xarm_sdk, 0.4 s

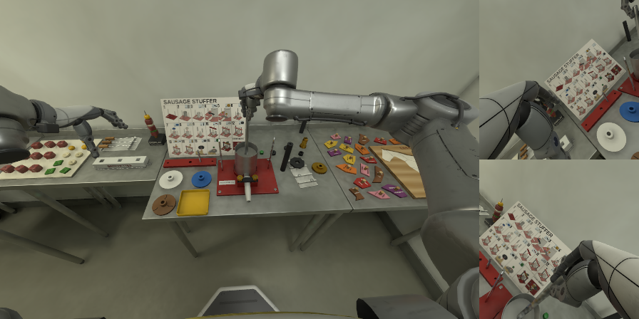R 658 -63 323, 16 4 -99, 95 26 17, 3, tips 17 41 134, 26 61 135, 6 58 135, -11 47 60. L 556 380 314, 17 -5 -98, -95 25 -17, 104, tips 9 10 133, 25 -112 135, 6 -113 135, -11 -113 131. Base. Head -3 46. Camera 137 -3 637, 69 -4 -72, -5 -100 0
right.set_servo_cartesian([658.0, -62.6, 323.0, 170.3, 0.1, 105.1])
right.set_gripper_position(21)
right.move_thumb(16.9, 40.7, 134.1)
right.move_index(25.8, 60.5, 135.2)
right.move_middle(5.9, 58.4, 134.9)
right.move_ring(-10.7, 47.0, 60.2)
left.set_servo_cartesian([555.9, 379.8, 314.1, -170.0, -0.1, -105.0])
left.set_gripper_position(850)
left.move_thumb(8.8, 9.9, 133.1)
left.move_index(24.9, -112.4, 134.9)
left.move_middle(6.5, -112.6, 135.3)
left.move_ring(-11.3, -113.2, 131.3)
base.move(0.0, 0.0, 0.0)
head.move(-3.1, 46.0)

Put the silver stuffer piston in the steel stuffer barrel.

right.set_servo_cartesian([658.9, -62.4, 268.8, 170.8, 0.0, 105.1])
right.set_gripper_position(0)
right.move_thumb(10.9, 57.7, 127.1)
right.move_index(23.1, 48.9, 130.4)
right.move_middle(5.9, 52.8, 131.6)
right.move_ring(-10.7, 47.1, 60.2)
left.set_servo_cartesian([555.6, 379.9, 314.3, -169.9, -0.1, -105.0])
base.move(0.0, -0.1, 0.0)
